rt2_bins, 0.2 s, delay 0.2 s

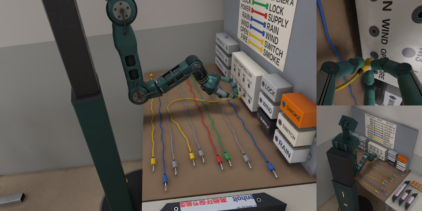R 503 -104 75, 78 -44 -45, 13 -59 80, 16, tips 0 -19 153, 10 6 150, -15 9 153. Base. Camera -55 -872 605, 21 83 -52, 94 -31 -11

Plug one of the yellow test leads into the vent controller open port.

0 128 128 128 127 128 129 214 128 129 128 130 129 129 128 128 128 128 128 128
